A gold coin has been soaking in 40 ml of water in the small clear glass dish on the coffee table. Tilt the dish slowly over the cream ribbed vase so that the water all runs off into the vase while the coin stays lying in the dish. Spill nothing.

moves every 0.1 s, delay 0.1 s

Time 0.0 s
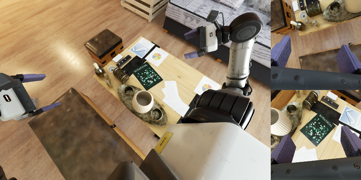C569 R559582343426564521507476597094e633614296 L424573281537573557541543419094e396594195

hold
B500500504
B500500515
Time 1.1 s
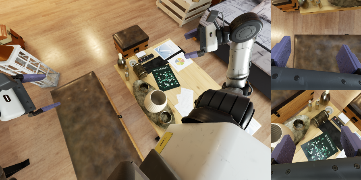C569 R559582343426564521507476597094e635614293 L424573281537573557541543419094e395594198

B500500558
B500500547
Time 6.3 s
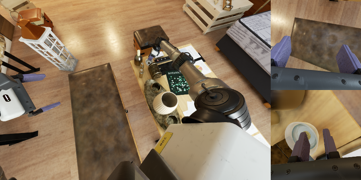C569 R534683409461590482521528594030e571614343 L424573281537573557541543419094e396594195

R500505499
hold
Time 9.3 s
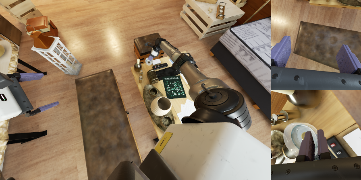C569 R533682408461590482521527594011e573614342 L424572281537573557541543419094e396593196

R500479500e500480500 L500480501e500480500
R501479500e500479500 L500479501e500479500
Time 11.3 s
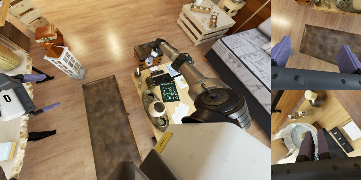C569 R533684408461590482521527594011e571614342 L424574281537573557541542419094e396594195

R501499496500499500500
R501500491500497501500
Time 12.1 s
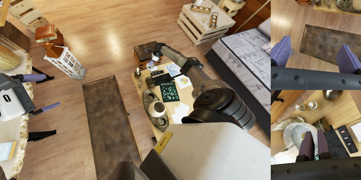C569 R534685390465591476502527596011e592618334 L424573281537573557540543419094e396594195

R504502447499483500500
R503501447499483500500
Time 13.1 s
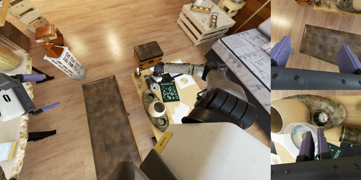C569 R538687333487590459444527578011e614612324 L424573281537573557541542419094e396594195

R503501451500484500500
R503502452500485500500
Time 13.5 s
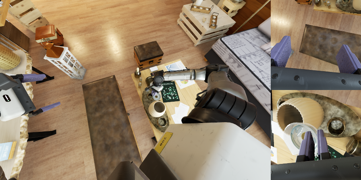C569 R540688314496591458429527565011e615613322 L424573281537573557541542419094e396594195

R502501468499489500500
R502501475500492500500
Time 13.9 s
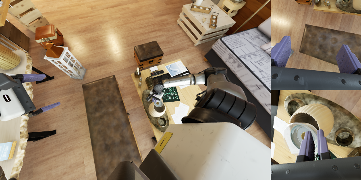C569 R541689300503590457419527552011e615616319 L424573281537573557540542419094e396594195

R500500495
R500499499
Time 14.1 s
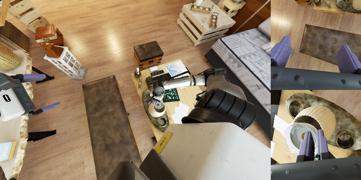C569 R541689297504590458417527549011e615617319 L424573281537573557541542419094e396594195

hold
hold
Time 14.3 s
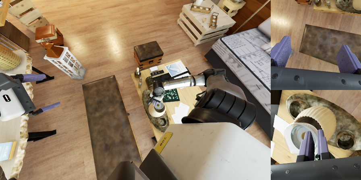C569 R541689297504590458417527549011e615617319 L424573281537573557541543419094e396594195

hold
R500499500500500501500
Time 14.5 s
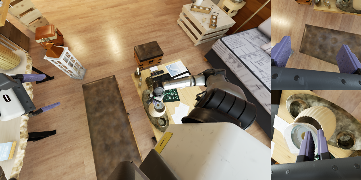C569 R541689297504590458417527549011e615617319 L424573281537573557541543419094e396594195

R500499500501500503500
R500499501501500504500
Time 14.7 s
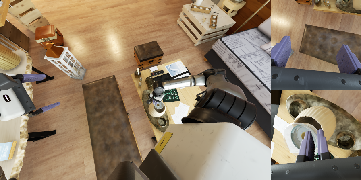C569 R541689297504590458417526549011e615617319 L424573281537573557541542419094e396594195

R500500501502500505500
R500501501502500506500
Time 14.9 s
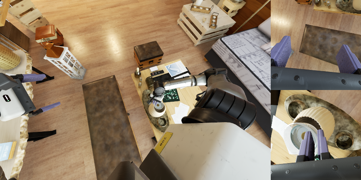C569 R541689297501591458416523549011e616616319 L424573281537573557541542419094e396594195

R500501500503500507500
R501502500503500508500
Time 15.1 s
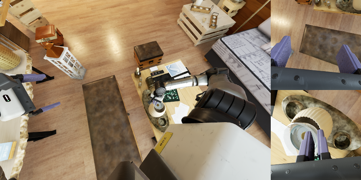C569 R541689297497592460415519550011e618615318 L424573281537573557541543419094e396594195

R501502501503500508500
R501502501503500508500
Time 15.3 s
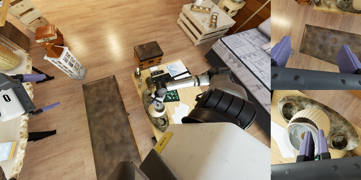C569 R541690297490592463414511550011e620612318 L424573281537573557541543419094e396594195

R501502501503500508500
R501502500503500508500
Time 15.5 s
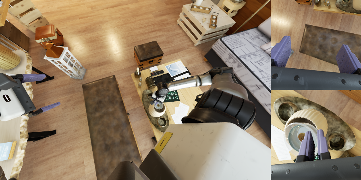C569 R541690297485592464414506550011e621611317 L424573281537573557541543419094e396594195

R501501500503500508500
R501499500503500509500
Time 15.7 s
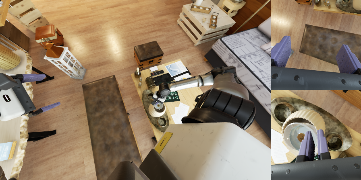C569 R541691297478592467414498550011e624609317 L424573281537573557541543419094e396594195

R501498500503500508500
R502498500503500507500
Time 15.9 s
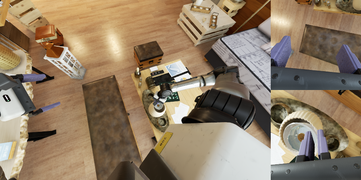C569 R541690297472591469414491550011e625607316 L424573281537573557541543419094e396594195

R501498500503500507500
R501497500502500507500
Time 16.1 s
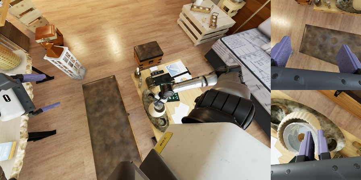C569 R542690297469590471414487550011e626606316 L424573281537573557541543419094e396594195

R501497499502500506500
R501498500502500506500
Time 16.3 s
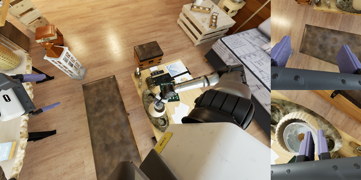C569 R542690297464589472415481550011e627604316 L424573281537573557541542419094e396594195

R501498500502500506500
R502498500502500506500
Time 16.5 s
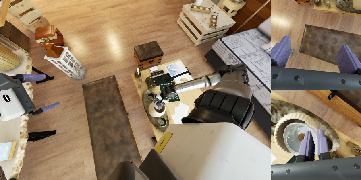C569 R542689297460588474416476549011e628603315 L424573281537573557541543419094e396594195

R502498499502500505500
R502499499502500505500
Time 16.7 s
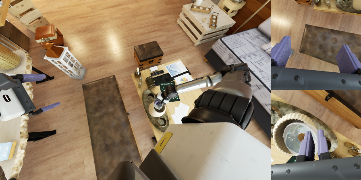C569 R542689297456586475417472549011e629602315 L424573281537573557541543419094e396594195

R501498500502500506500
R501498500502500506500
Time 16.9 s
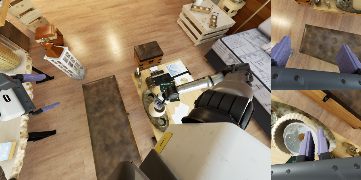C569 R543689297453585476419468548011e630601315 L424573281537573557541543419094e396594195

R502498500502500505500
R502499499502500505500
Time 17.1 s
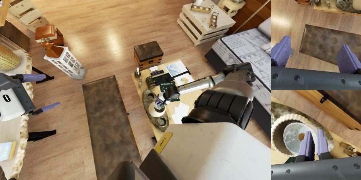C569 R543688297448582478420463548011e631599314 L424573281537573557541543419094e396594195

R502499499502500506500
R502498499502501506500
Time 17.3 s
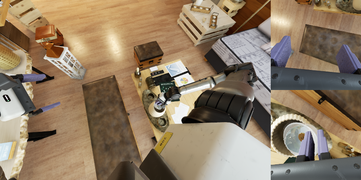C569 R544688297446581479421460547011e632599314 L424573281537573557541543419094e396594195

R502498500502501505500
R502499500502500505500
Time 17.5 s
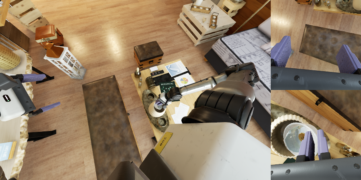C569 R544688297442579480424455547011e633598313 L424573281537573557541543419094e396594195

R502499499502500506500
R502499499502500506500
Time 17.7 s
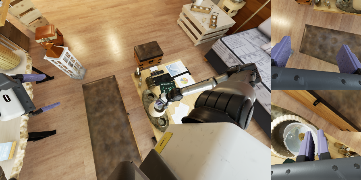C569 R544687296439577482426452546011e633598312 L424573281537573557541542419094e396594195

R502499499502500506500
R502499499502500506500
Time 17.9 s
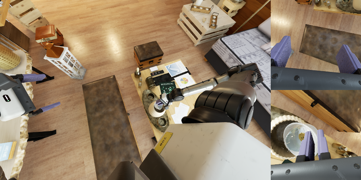C569 R545687296435574483428448545010e634597311 L424573281537573557541543419094e396594195

R502499499502500505500
R503499499502500505500
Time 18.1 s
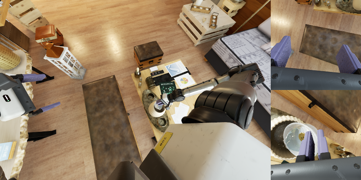C569 R545687296431571484431443544010e635597310 L424573281537573557541543419094e396594195

R503499500502500506500
R502499500502500506500
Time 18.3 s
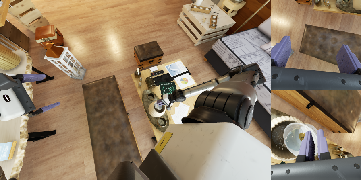C569 R546687296429569485432441544010e635596310 L424573281537573557541542419094e396594195

R502499499502500505500
R503499499502500505500
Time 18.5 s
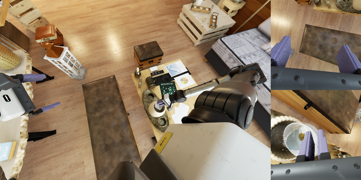C569 R546687296426566486435437543010e635596310 L424573281537573557541542419094e396594195

R503499499502500506500
R503499499502500506500
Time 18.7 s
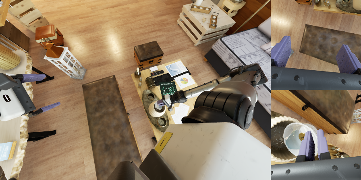C569 R547686296423563487439433541010e636596310 L424573281537573557541542419094e396594195

R502499499502500505500
R503499499502500505500
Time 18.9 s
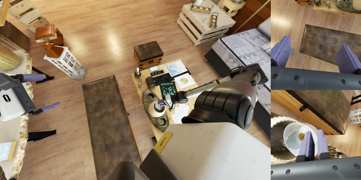C569 R548686295420559488442430540010e636596309 L424573281537573557541543419094e396594195

R503499499502500506500
R503499499502500506500
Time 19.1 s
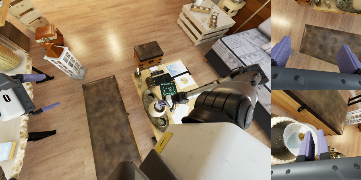C569 R548686295419557489444428540010e636596309 L424573281537573557541542419094e396594195

R503499499502500505500
R503499499502500505500
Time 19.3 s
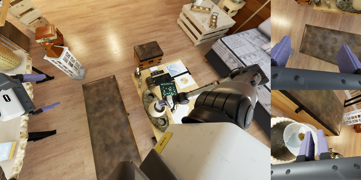C569 R549686295416553490447424539010e636596308 L424573281537573557541543419094e396594195

R503499499502500506500
R503499499502500506500
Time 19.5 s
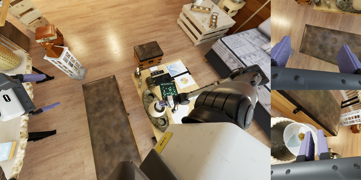C569 R549686295414550490450422537010e636596308 L424573281537573557541543419094e396594195

R503499499502500506500
R502500499502500505500
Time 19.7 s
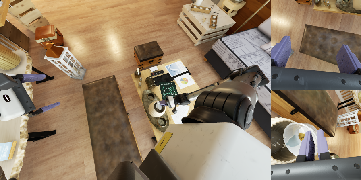C569 R550685294412547491454419536010e636597307 L424573281537573557541542419094e396594195

R503499499502500505500
R503498499502500506500
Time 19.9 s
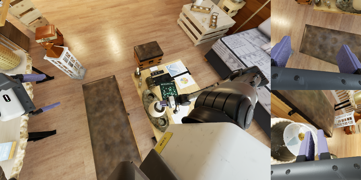C569 R551685294410542492458416534010e637598306 L424573281537573557541542419094e396594195

R503499499502500505500
R502499499502500505500
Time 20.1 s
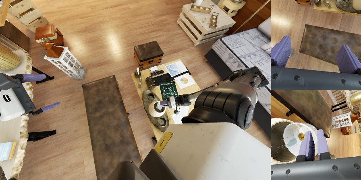C569 R551685294408539492461414534010e637598306 L424573281537573557541543419094e396594195

R502499499501500504500
R502499499501500503500
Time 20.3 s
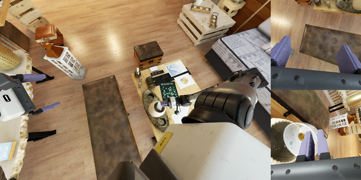C569 R552685294407535493465412532010e637599305 L424573281537573557541542419094e396594195

R502499500501500502500
hold
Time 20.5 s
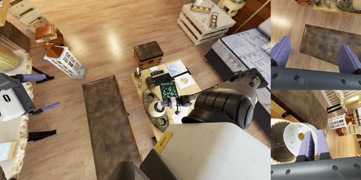C569 R552685294406534493466411531010e637599305 L424573281537573557541543419094e396594195

R500500500500500501500
hold
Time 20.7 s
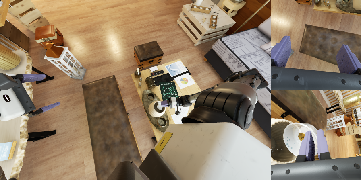C569 R552685294406533493466411531010e637599305 L424573281537573557541542419094e396594195

hold
hold
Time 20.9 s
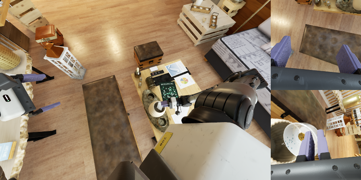C569 R552685294406533493467411531010e637599305 L424573281537573557541543419094e396594195

hold
hold
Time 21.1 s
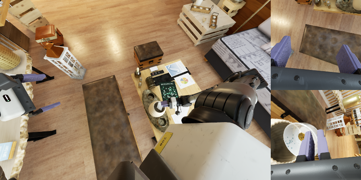C569 R552685294406533493467411531010e637599305 L424573281537573557541542419094e396594195

hold
hold
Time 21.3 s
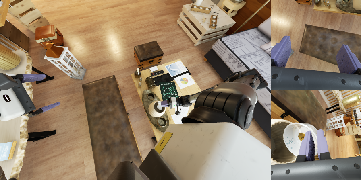C569 R552685294406533493467411531010e637599305 L424573281537573557541543419094e396594195

hold
hold
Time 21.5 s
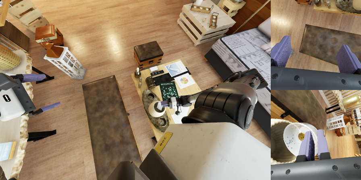C569 R552685294406533493467411531010e637599305 L424573281537573557541543419094e396594195

hold
hold
